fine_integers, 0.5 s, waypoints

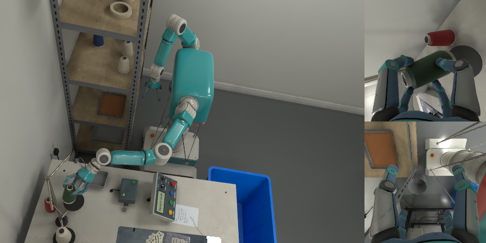R 249 11 863, 0 0 -100, -70 71 0, 126, tips 0 -73 123, 72 0 123, 0 72 123, -72 0 123. L 562 791 977, 56 65 -51, 30 -73 -61, 58, tips 0 37 122, 38 0 123, 0 -34 122, -30 0 121. Camera 303 1365 2443, -14 -59 -80, -98 -5 20
24912,1150,86320,-11956,29045,-54,12610,0,-7254,12322,7237,0,12328,0,7236,12328,-7237,0,12328,56176,79074,97721,-22312,-778,-8625,5758,0,3650,12192,3840,0,12254,0,-3447,12228,-2977,0,12149

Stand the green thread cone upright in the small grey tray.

24926,1142,86313,-11954,29044,-50,12610,0,-7253,12323,7235,0,12329,0,7235,12329,-7235,0,12329,56259,79105,103491,-22289,-791,-8676,4125,0,3490,12229,2274,0,11944,0,-2289,11961,-2280,0,11966
